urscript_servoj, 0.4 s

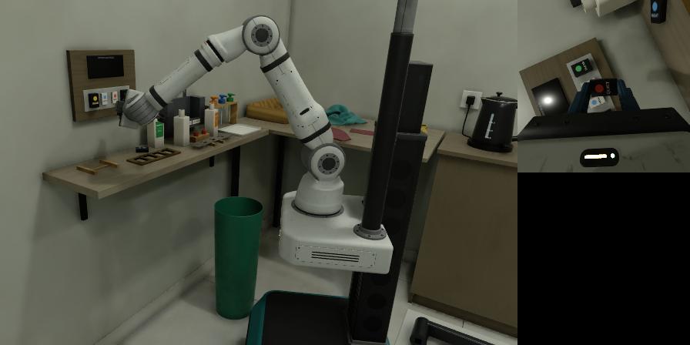R joints -13 27 103 -95 66 55, 694 -64 969, 56 -81 -19, 13 31 -94, 43. Torso joints 310. Base. Camera 179 1183 1231, 6 -94 -33, -100 -8 6
servoj([-0.2233, 0.4679, 1.7993, -1.6664, 1.1555, 0.9673])
rq_move(155)
set_torso([0.310])
set_base([0.000, 0.000, 0.0000])

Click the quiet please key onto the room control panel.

servoj([-0.1080, 0.4061, 1.9473, -2.1266, 1.0553, 0.9585])
rq_move(181)
